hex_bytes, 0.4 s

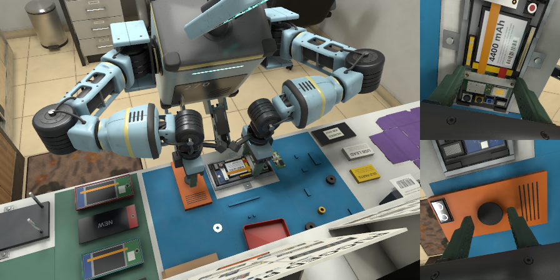R -31 727 466, 0 100 1, 32 1 -95, 48. L 159 742 530, -1 100 0, -33 -1 95, 70. Base. Camera 770, 3 77 64, 100 -4 0

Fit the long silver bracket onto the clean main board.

80B8098578008008008FA8008008007FF7F88003B3800800800
